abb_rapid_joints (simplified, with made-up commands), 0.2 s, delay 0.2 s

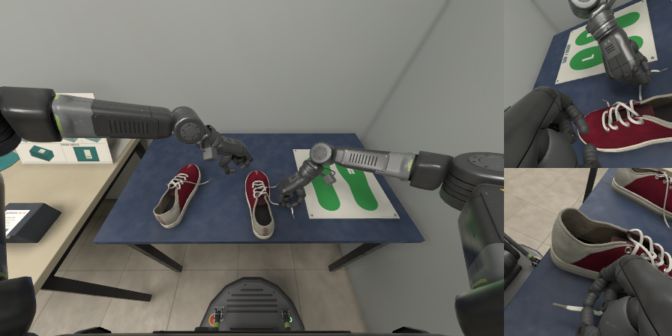R joints 85 42 -106 90 123 -60 -52, 392 -140 47, -35 -9 -93, -2 100 -9, 0, tips 18 38 107, 20 51 109, 7 44 68, -10 42 60, -21 40 55. L joints 113 35 -121 105 108 -31 -1, 457 45 177, -8 -4 -100, -47 88 0, 5, tips 18 -32 106, 18 -61 108, 7 -44 74, -10 -40 66, -21 -39 60. Torso joints 275. Base. Head 0 46. Camera 100 -1 602, 66 0 -76, 0 -100 0
T_ROB_R: MoveAbsJ [84.6,41.8,-106.3,89.6,123.3,-60.0,-51.7], v10, fine, tool0;
T_ROB_R: g_MoveTo 0.0;
T_ROB_R: Set_thumb [17.8,38.3,106.8];
T_ROB_R: Set_index [19.5,50.8,108.6];
T_ROB_R: Set_middle [6.7,43.6,67.9];
T_ROB_R: Set_ring [-9.7,41.6,60.4];
T_ROB_R: Set_little [-21.1,40.0,54.7];
T_ROB_L: MoveAbsJ [113.3,34.9,-120.9,105.2,108.0,-30.8,-0.9], v10, fine, tool0;
T_ROB_L: g_MoveTo 5.1;
T_ROB_L: Set_thumb [17.5,-32.5,106.0];
T_ROB_L: Set_index [17.9,-61.4,107.7];
T_ROB_L: Set_middle [6.7,-43.7,73.7];
T_ROB_L: Set_ring [-9.7,-39.7,65.7];
T_ROB_L: Set_little [-21.0,-39.3,59.8];
Set_torso [275.0];
Set_base [0.0,0.0,0.0];
Set_head [0.0,45.8];

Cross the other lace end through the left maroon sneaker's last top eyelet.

T_ROB_R: MoveAbsJ [89.6,47.3,-110.7,100.4,114.3,-46.3,-29.7], v300, fine, tool0;
T_ROB_R: Set_thumb [17.7,41.4,105.4];
T_ROB_R: Set_index [20.1,47.0,106.3];
T_ROB_R: Set_middle [6.7,43.7,67.4];
T_ROB_R: Set_ring [-9.8,41.7,60.4];
T_ROB_R: Set_little [-20.7,39.9,54.7];
T_ROB_L: MoveAbsJ [113.2,34.8,-120.9,105.1,108.0,-30.7,-1.0], v10, fine, tool0;
T_ROB_L: g_MoveTo 5.4;
T_ROB_L: Set_thumb [17.5,-32.3,106.0];
T_ROB_L: Set_index [18.3,-61.7,107.7];
T_ROB_L: Set_middle [6.6,-43.9,73.9];
T_ROB_L: Set_ring [-9.8,-39.7,65.7];
T_ROB_L: Set_little [-20.8,-38.5,59.7];
